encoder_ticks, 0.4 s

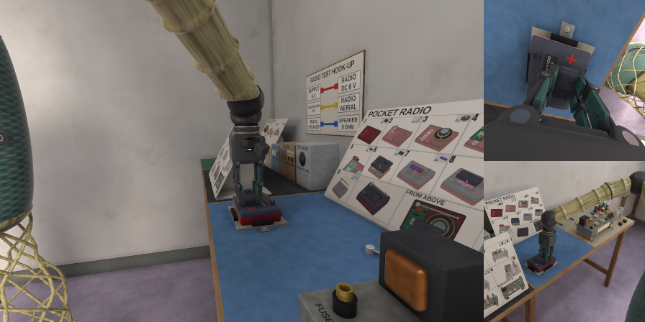R joints 107 10 63 94 -72 -63 -30, 702 150 65, -2 5 -100, -96 -27 1, 30. Torso joints 604. Camera 755 -439 239, -11 98 -15, 99 10 -5
3263,2166,2763,3122,1231,1329,1704,30,604

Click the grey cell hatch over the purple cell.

3252,2181,2770,3125,1237,1349,1691,0,604
